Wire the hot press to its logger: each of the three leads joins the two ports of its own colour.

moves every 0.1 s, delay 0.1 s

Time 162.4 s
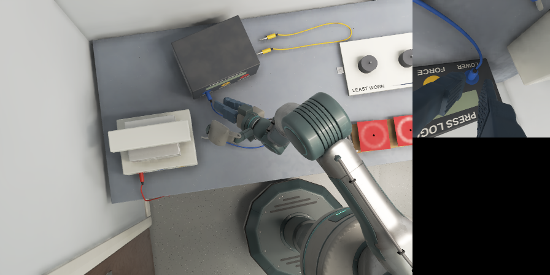C584 R504832316430555547428451450023e554702281

R505500469505475495500
R504500466506473495500
R505500465507471496500
R505501465507471496500
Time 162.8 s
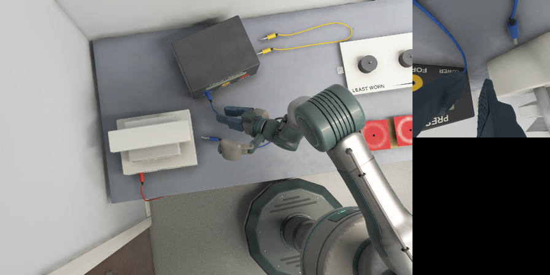C584 R505832306423557528444460428023e558701283

R506502468507473496500
R504502471506475496500
R503502477506478496500
R502501483505481497500
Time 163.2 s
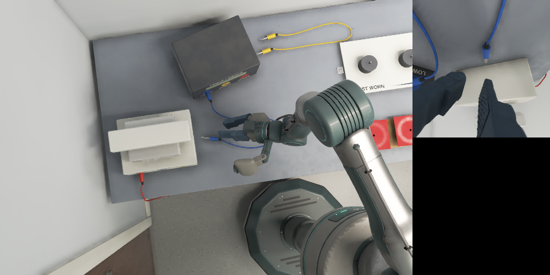C584 R507833292420560501477472407023e562700285

R502501491503488498500
hold
R501499498
hold
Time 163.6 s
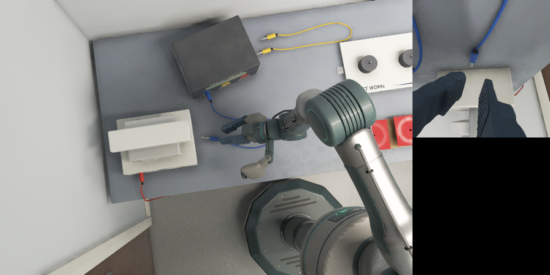C584 R507834289422562493490476403023e562699285

R499500499
R493509500500501500500
R486519501
R482524501500501500500
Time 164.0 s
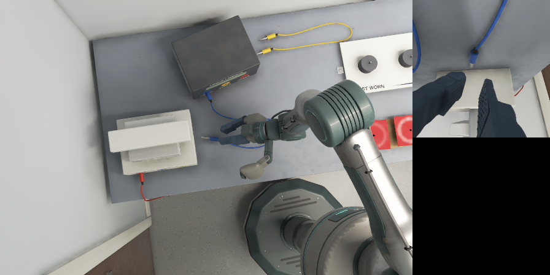C584 R505836289422562493489476404023e559703285

R484523501500501500497
R491519500
R497515500
R500511500
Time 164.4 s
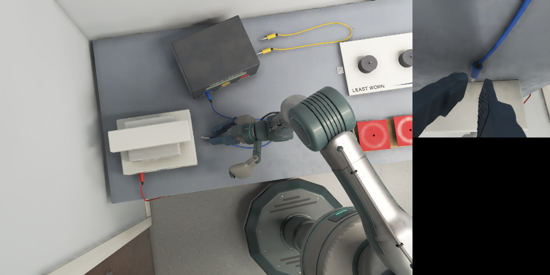C584 R499845289422563493488475404020e556711284

R501508500
R501504500
hold
hold
